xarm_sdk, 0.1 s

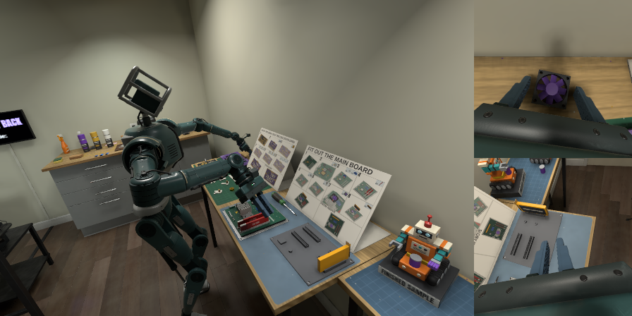R 496 -487 186, 43 -51 -75, -76 -65 1, 14. L 601 538 20, 58 3 -81, 3 -100 -1, 78. Base. Camera 383 -1113 643, 5 93 -36, 99 -10 -13
right.set_servo_cartesian([495.8, -486.7, 185.5, 179.5, -41.7, -48.8])
right.set_gripper_position(111)
left.set_servo_cartesian([601.3, 537.6, 20.4, -179.3, -35.8, 1.5])
left.set_gripper_position(604)
base.move(0.0, 0.0, 0.0)

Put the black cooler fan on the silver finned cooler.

right.set_servo_cartesian([495.9, -486.7, 185.5, 179.4, -41.7, -48.8])
left.set_servo_cartesian([601.2, 537.7, 20.3, -179.3, -35.7, 1.5])
left.set_gripper_position(295)
base.move(0.0, -0.1, 0.0)
